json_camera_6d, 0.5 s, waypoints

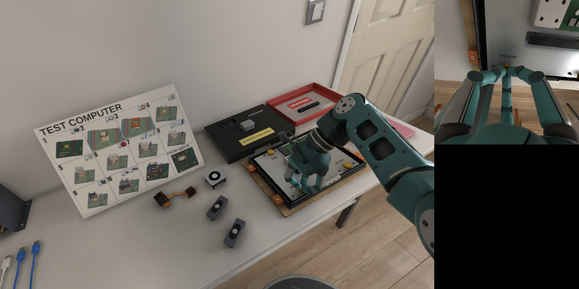R 240 113 582, 13 73 67, 99 -12 -7, 5, tips 0 -11 152, 9 5 152, -10 6 152. Base. Camera 559, -13 -73 -67
{"arm": {"position": [0.240, 0.113, 0.582], "rotation": [-0.031, -0.676, 0.736, 0.991, -0.116, -0.065], "gripper": 0.005, "thumb": [0.000, -0.011, 0.152], "index": [0.009, 0.005, 0.152], "middle": [-0.010, 0.006, 0.152]}, "base": [0.000, 0.000, 0.000]}

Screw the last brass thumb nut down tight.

{"arm": {"position": [0.241, 0.121, 0.589], "rotation": [-0.637, -0.453, 0.623, 0.760, -0.505, 0.410], "gripper": 0.005, "thumb": [0.000, -0.011, 0.153], "index": [0.010, 0.006, 0.152], "middle": [-0.010, 0.006, 0.152]}, "base": [0.000, 0.000, 0.000]}
